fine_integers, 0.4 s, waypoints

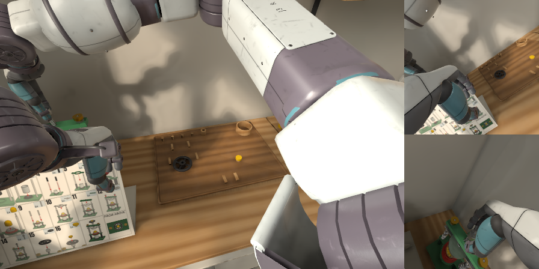R 839 -131 329, 0 2 -100, 99 -14 0, 33, tips 21 32 153, 34 85 154, 9 85 154. L 498 -133 296, 0 0 -100, -76 65 0, 36, tips 22 -30 153, 33 -86 155, 9 -86 154. Base. Head -52 42. Camera 180 -66 639, 46 -59 -66, -79 -62 0
83881,-13051,32911,-23646,-20508,-252,3261,2121,3184,15315,3361,8483,15408,889,8486,15414,49816,-13332,29618,13173,-28507,39,3595,2175,-2960,15295,3333,-8617,15458,904,-8573,15407,0,0,0,-9074,7255

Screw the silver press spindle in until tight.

83982,-13254,32910,-16438,-26596,-627,3232,2137,3163,15319,3373,8497,15389,911,8409,15414,49875,-13321,29584,13174,-28506,15,3555,2234,-2956,15296,3329,-8607,15457,885,-8561,15371,3,-20,-5,-9069,7256
